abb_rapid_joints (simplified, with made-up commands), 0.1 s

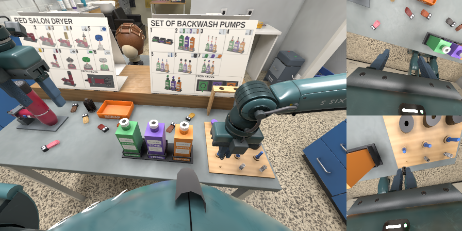R joints 109 41 -112 131 -85 74 -94, 321 -133 92, 0 -1 -100, 2 -100 1, 11. L joints 123 79 -95 119 -70 111 -133, 331 351 256, 1 0 -100, 6 -100 0, 76. Torso joints 344. Base. Head 5 46. Camera 109 7 465, 69 6 -72, 9 -100 0
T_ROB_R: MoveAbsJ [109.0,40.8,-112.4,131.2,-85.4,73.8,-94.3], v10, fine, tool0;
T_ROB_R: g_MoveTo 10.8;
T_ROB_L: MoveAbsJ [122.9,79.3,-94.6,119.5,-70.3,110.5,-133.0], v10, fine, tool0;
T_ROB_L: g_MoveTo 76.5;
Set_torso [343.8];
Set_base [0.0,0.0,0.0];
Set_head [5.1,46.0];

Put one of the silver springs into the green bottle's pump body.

T_ROB_R: MoveAbsJ [112.7,36.3,-106.3,128.0,-77.0,77.5,-93.1], v300, fine, tool0;
T_ROB_R: g_MoveTo 0.0;
Set_base [-0.2,-0.2,0.0];
